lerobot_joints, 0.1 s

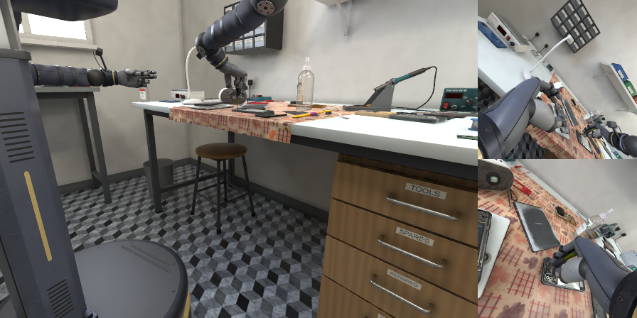R joints 61 34 -92 103 18 -87 105, 553 -158 816, 13 -6 -99, 88 -45 15, 2, tips 15 39 124, 24 57 126, 6 54 124, -10 42 56, -22 41 51. L joints -17 27 7 103 120 -36 -3, 470 230 905, 29 -96 0, -96 -29 0, 35, tips 15 -22 124, 24 -72 125, 6 -72 125, -10 -40 66, -22 -39 59. Torso joints 703. Base. Camera -283 -670 856, 82 49 -29, 52 -86 0
{"right_j1.pos": 61.4, "right_j2.pos": 34.3, "right_j3.pos": -92.3, "right_j4.pos": 102.6, "right_j5.pos": 17.6, "right_j6.pos": -87.1, "right_j7.pos": 105.1, "right_grip.pos": 2, "right_thumb_x.pos": 15.2, "right_thumb_y.pos": 38.7, "right_thumb_z.pos": 124.4, "right_index_x.pos": 24.3, "right_index_y.pos": 57.4, "right_index_z.pos": 125.8, "right_middle_x.pos": 6.3, "right_middle_y.pos": 53.7, "right_middle_z.pos": 123.6, "right_ring_x.pos": -10.3, "right_ring_y.pos": 42.3, "right_ring_z.pos": 55.9, "right_little_x.pos": -21.9, "right_little_y.pos": 41.4, "right_little_z.pos": 50.9, "left_j1.pos": -16.6, "left_j2.pos": 26.6, "left_j3.pos": 6.9, "left_j4.pos": 103.2, "left_j5.pos": 119.8, "left_j6.pos": -36.2, "left_j7.pos": -3.0, "left_grip.pos": 36, "left_thumb_x.pos": 15.4, "left_thumb_y.pos": -22.1, "left_thumb_z.pos": 124.1, "left_index_x.pos": 23.6, "left_index_y.pos": -72.0, "left_index_z.pos": 125.2, "left_middle_x.pos": 6.0, "left_middle_y.pos": -71.9, "left_middle_z.pos": 125.3, "left_ring_x.pos": -9.7, "left_ring_y.pos": -39.9, "left_ring_z.pos": 65.7, "left_little_x.pos": -21.6, "left_little_y.pos": -38.5, "left_little_z.pos": 59.3, "t1.pos": 703.2, "forward.pos": 0.0, "left.pos": 0.0, "turn_left.pos": 0.0}

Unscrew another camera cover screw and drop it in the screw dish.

{"right_j1.pos": 61.5, "right_j2.pos": 38.0, "right_j3.pos": -94.0, "right_j4.pos": 104.1, "right_j5.pos": 16.1, "right_j6.pos": -77.7, "right_j7.pos": 99.4, "right_grip.pos": 0, "right_thumb_x.pos": 16.9, "right_thumb_y.pos": 57.9, "right_thumb_z.pos": 116.9, "right_index_x.pos": 21.4, "right_index_y.pos": 45.1, "right_index_z.pos": 121.0, "right_middle_x.pos": 5.8, "right_middle_y.pos": 49.7, "right_middle_z.pos": 122.1, "right_ring_x.pos": -10.6, "right_ring_y.pos": 42.1, "right_ring_z.pos": 56.2, "right_little_x.pos": -21.1, "right_little_y.pos": 40.6, "right_little_z.pos": 51.4, "left_j1.pos": -16.3, "left_j2.pos": 26.7, "left_j3.pos": 6.7, "left_j4.pos": 103.0, "left_j5.pos": 119.7, "left_j6.pos": -36.1, "left_j7.pos": -2.8, "left_grip.pos": 36, "left_thumb_x.pos": 15.6, "left_thumb_y.pos": -22.1, "left_thumb_z.pos": 124.4, "left_index_x.pos": 23.6, "left_index_y.pos": -71.5, "left_index_z.pos": 125.2, "left_middle_x.pos": 6.0, "left_middle_y.pos": -72.0, "left_middle_z.pos": 125.3, "left_ring_x.pos": -9.8, "left_ring_y.pos": -39.9, "left_ring_z.pos": 65.7, "left_little_x.pos": -21.4, "left_little_y.pos": -39.0, "left_little_z.pos": 58.7, "t1.pos": 702.7, "forward.pos": 0.0, "left.pos": 0.0, "turn_left.pos": 0.0}
